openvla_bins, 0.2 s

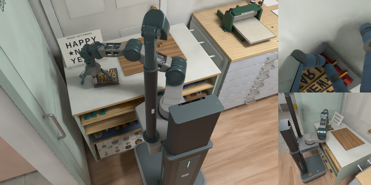R -285 -79 1570, 7 61 79, -17 -77 61, 4, tips 0 -12 154, 98 0 155, 0 12 154, -98 0 156. Base. Camera 1206, -5 -62 -78

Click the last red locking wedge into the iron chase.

128 125 124 128 128 128 0 128 128 128 128 128 128 128 128 128 128 128 128 128 128 128
